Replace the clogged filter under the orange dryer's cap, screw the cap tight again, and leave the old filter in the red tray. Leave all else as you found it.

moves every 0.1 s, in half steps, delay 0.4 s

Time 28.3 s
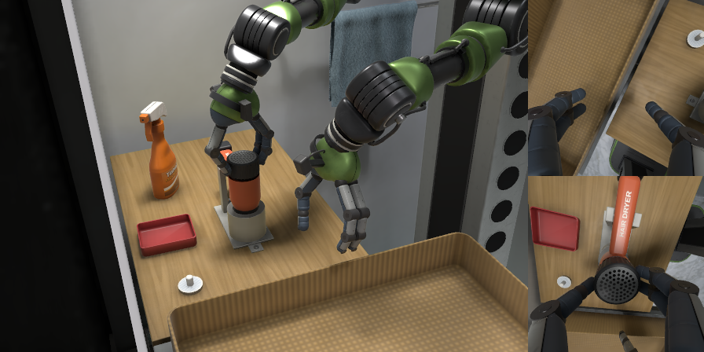C530 R486627481504600504574494567050t500466644i512534647m488533646e539566567 L519634436485594469438515577083t500551646i512450646m488450646e601573499

hold
R502500502t500526492i500477494m500478494
R502502502500502500500t500509499i500492499m500492499
R502502502500504500500t500499500i500501500m500501500
R502500502500510500500t500498500i500502500m500502500
R502498502500528500500t500497500i500503500m500503500
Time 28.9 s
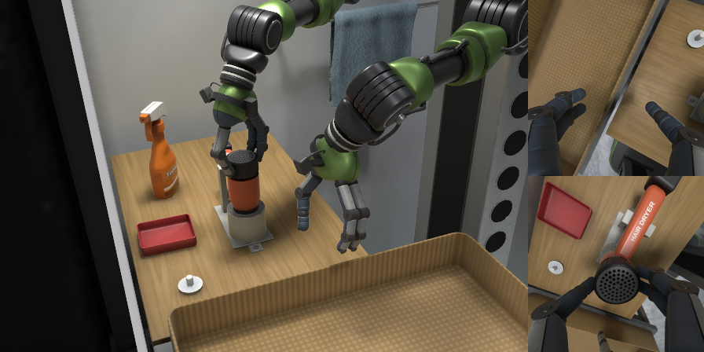C530 R485626481503600504562495578050t500466645i512534647m488533646e538566568 L519634436485594469438515577083t500551646i512450646m488450646e601573499

R502500502500552500500t500497500i500504500m500504500
R502500502500584500500t500491500i500508500m500508500
R501500504500610502500t500493500
R502498502500626502500
R500498502500634502500
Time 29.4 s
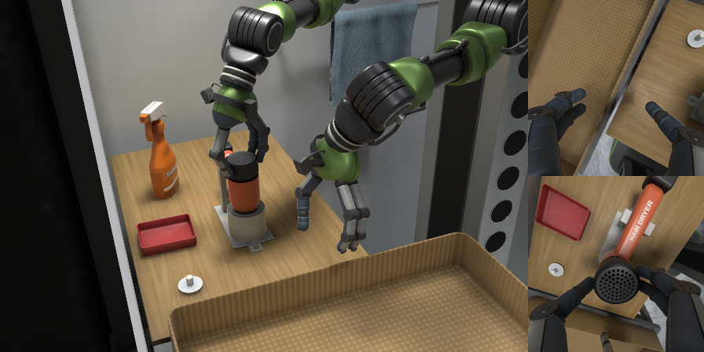C530 R485627481504600504570495571057t500463645i512537647m488536647e539565567 L519634436485594469438515577083t500551646i512450646m488450646e601573499

R500498502500634502500
R500498502500634502500
R500496502500634502500
R502496502500634500500
R501496504500634500500
